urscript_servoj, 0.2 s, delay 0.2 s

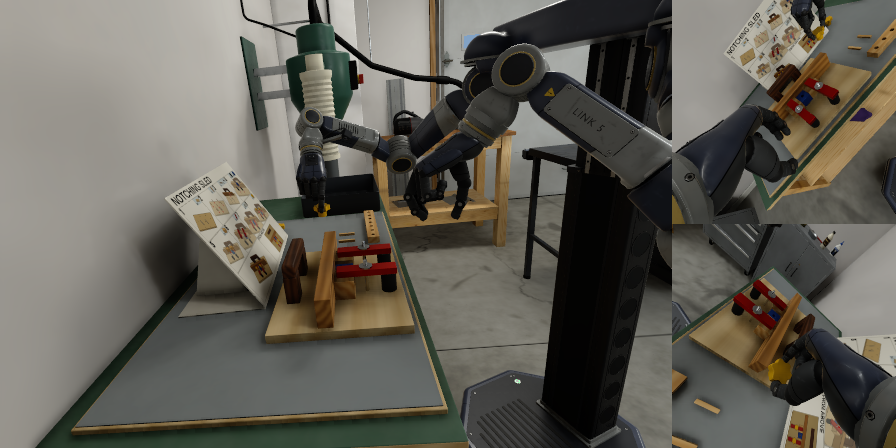R joints 51 57 -44 69 75 -100 -67, 525 -316 158, 1 0 -100, 34 94 0, 20, tips 15 22 124, 15 70 125, 6 45 63, -10 42 56, -22 41 52. L joints 35 55 -62 119 51 -94 21, 423 57 216, 0 1 -100, -76 64 0, 38, tips 15 -20 124, 24 -73 125, 7 -73 125, -10 -40 66, -21 -39 60. Torso joints 632. Base. Camera 775 545 417, -30 -90 -33, -93 35 -11
servoj([0.8853, 1.0019, -0.7645, 1.2098, 1.3141, -1.7388, -1.1626]) # right
rq_move(201) # right
set_thumb([0.015, 0.022, 0.124]) # right
set_index([0.015, 0.070, 0.125]) # right
set_middle([0.006, 0.045, 0.063]) # right
set_ring([-0.010, 0.042, 0.056]) # right
set_little([-0.022, 0.041, 0.052]) # right
servoj([0.6074, 0.9637, -1.0809, 2.0745, 0.8815, -1.6385, 0.3612]) # left
rq_move(154) # left
set_thumb([0.015, -0.020, 0.124]) # left
set_index([0.024, -0.073, 0.125]) # left
set_middle([0.007, -0.073, 0.125]) # left
set_ring([-0.010, -0.040, 0.066]) # left
set_little([-0.021, -0.039, 0.060]) # left
set_torso([0.632])
set_base([0.000, 0.000, 0.0000])

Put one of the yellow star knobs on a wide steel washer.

servoj([0.7419, 0.9590, -0.8435, 1.3591, 1.3793, -1.7761, -1.1446]) # right
rq_move(242) # right
set_thumb([0.016, 0.037, 0.121]) # right
set_index([0.017, 0.056, 0.122]) # right
set_middle([0.006, 0.045, 0.062]) # right
set_little([-0.021, 0.041, 0.052]) # right
rq_move(152) # left
set_little([-0.021, -0.039, 0.059]) # left
set_base([0.000, 0.000, 0.0001])
